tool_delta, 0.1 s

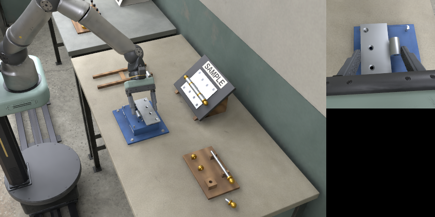R -67 976 1057, 19 73 -66, -92 -10 -38, 78. Base. Camera 1037, 0 68 74, 100 -1 0

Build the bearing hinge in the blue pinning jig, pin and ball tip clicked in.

R497499502500500500490
